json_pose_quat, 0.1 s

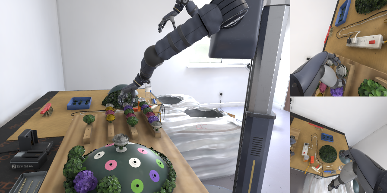R 456 -394 603, 0 0 -100, 100 0 0, 96, tips 15 -12 123, 21 106 124, 4 106 125, -13 107 122, -28 104 102. L 596 -8 138, 1 36 -93, -100 3 0, 53, tips 15 -11 125, 24 -79 125, 7 -80 126, -10 -40 66, -21 -39 60. Base. Camera 71 1004 471, 36 -90 -24, -93 -37 1
{"right": {"position": [0.456, -0.394, 0.603], "rotation": [0.000, -0.707, -0.707, 0.000], "gripper": 0.096, "thumb": [0.015, -0.012, 0.123], "index": [0.021, 0.106, 0.124], "middle": [0.004, 0.106, 0.125], "ring": [-0.013, 0.107, 0.122], "little": [-0.028, 0.104, 0.102]}, "left": {"position": [0.596, -0.008, 0.138], "rotation": [0.131, -0.685, 0.705, 0.126], "gripper": 0.053, "thumb": [0.015, -0.011, 0.125], "index": [0.024, -0.079, 0.125], "middle": [0.007, -0.080, 0.126], "ring": [-0.010, -0.040, 0.066], "little": [-0.021, -0.039, 0.060]}, "base": [0.000, 0.000, 0.000]}

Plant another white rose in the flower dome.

{"right": {"position": [0.456, -0.393, 0.603]}, "left": {"position": [0.596, -0.008, 0.134], "rotation": [0.131, -0.685, 0.705, 0.125], "gripper": 0.045, "thumb": [0.015, -0.015, 0.125], "index": [0.024, -0.075, 0.125], "middle": [0.007, -0.075, 0.126]}}
